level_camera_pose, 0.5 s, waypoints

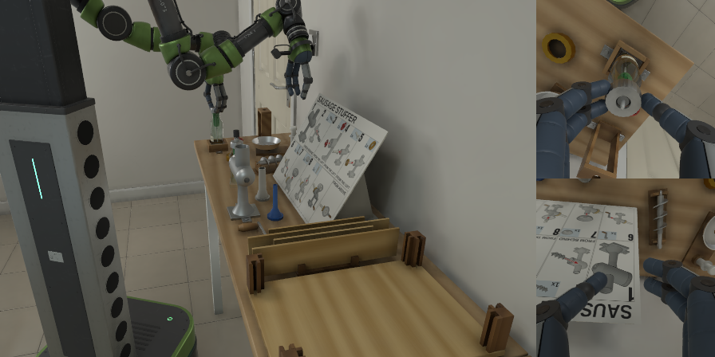R 89 266 1267, 0 100 0, -41 0 91, 37, tips 0 -28 145, 12 26 147, -12 26 147. L -199 383 1563, 1 100 -2, -64 2 77, 30, tips 0 23 145, 12 -24 147, -12 -25 146. Base. Camera 545, 0 40 92, 100 1 0
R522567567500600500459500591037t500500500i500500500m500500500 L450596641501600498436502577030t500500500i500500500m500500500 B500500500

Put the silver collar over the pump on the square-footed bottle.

R522567567500600500459500591038i500501500m500501500 L450598641499600498482502598015t500488497i500511497m500510497
